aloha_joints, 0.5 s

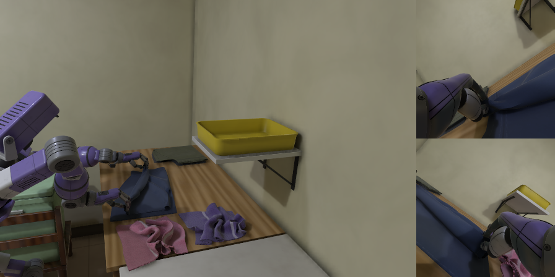R joints 166 13 -147 133 -165 82 -34, 573 -59 43, 62 3 -78, 78 4 62, 0, tips 17 47 121, 23 60 126, 4 55 125, -12 50 122. L joints 85 61 -44 95 18 -35 54, 721 355 36, 62 3 -79, -79 -4 -62, 0, tips 12 -47 120, 20 -60 125, 2 -61 126, -13 -54 122. Torso joints 203. Base. Camera 477 -1260 731, 34 89 -30, 94 -35 4
[1.485, 1.057, -0.776, 1.654, 0.316, -0.605, 0.948, 0.00, 0.012, -0.047, 0.120, 0.020, -0.060, 0.125, 0.002, -0.061, 0.126, -0.013, -0.054, 0.122, 2.889, 0.231, -2.559, 2.319, -2.873, 1.431, -0.592, 0.00, 0.017, 0.047, 0.121, 0.023, 0.060, 0.126, 0.004, 0.055, 0.125, -0.012, 0.050, 0.122, 0.203, 0.000, 0.000, 0.000]

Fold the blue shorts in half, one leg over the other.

[1.474, 1.055, -0.774, 1.654, 0.305, -0.602, 0.955, 0.00, 0.021, -0.077, 0.101, 0.020, -0.034, 0.113, 0.005, -0.045, 0.119, -0.012, -0.054, 0.121, 2.869, 0.215, -2.562, 2.315, -2.866, 1.450, -0.582, 0.00, 0.022, 0.081, 0.100, 0.019, 0.030, 0.112, 0.005, 0.044, 0.118, -0.012, 0.051, 0.122, 0.203, 0.000, 0.000, 0.000]
